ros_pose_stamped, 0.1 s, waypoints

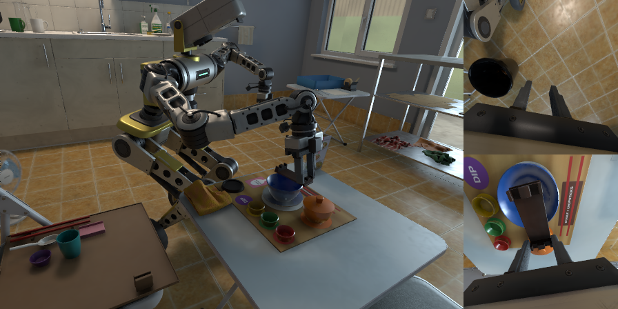R 571 -287 639, 21 -12 -97, 47 88 0, 41. L 265 399 598, 0 0 -100, 0 100 0, 36. Base. Camera 605 -1009 1012, -31 86 -41, 93 35 4
right_pose: {position: {x: 0.5714, y: -0.2873, z: 0.6392}, orientation: {x: 0.241, y: 0.963, z: -0.031, w: 0.114}}
right_gripper: {position: 0.0410}
left_pose: {position: {x: 0.2650, y: 0.3993, z: 0.5975}, orientation: {x: 0.001, y: 1.000, z: 0.000, w: 0.001}}
left_gripper: {position: 0.0360}
base: {forward: 0.0000, left: 0.0000, turn_left: 0.000}

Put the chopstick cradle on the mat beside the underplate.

right_pose: {position: {x: 0.6096, y: -0.2513, z: 0.6361}, orientation: {x: 0.278, y: 0.953, z: -0.036, w: 0.117}}
right_gripper: {position: 0.0012}
left_pose: {position: {x: 0.2651, y: 0.4000, z: 0.5976}, orientation: {x: 0.003, y: 1.000, z: 0.000, w: 0.000}}
base: {forward: -0.0001, left: 0.0000, turn_left: 0.000}
